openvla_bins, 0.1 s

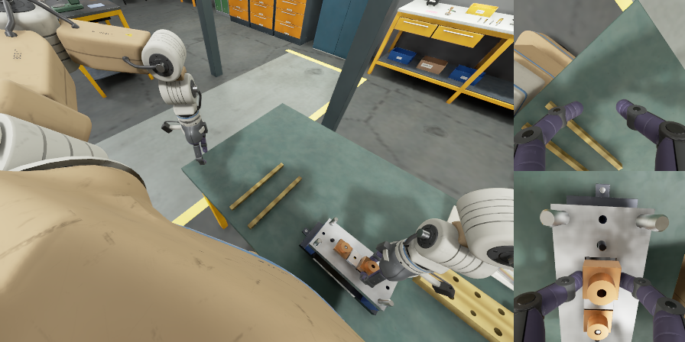R 297 252 457, -1 58 81, -71 57 -42, 31, tips 0 -22 145, 0 25 146. L -182 -56 600, 0 58 82, -9 -81 57, 36, tips 0 27 146, 0 -26 147. Base. Head 35 55. Camera 632, 0 -57 -82

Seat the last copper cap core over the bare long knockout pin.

128 130 129 128 128 128 32 128 128 128 128 128 128 128 128 128 128 128 128 74 128 128 128 128 128 128 128 128 128 128 128
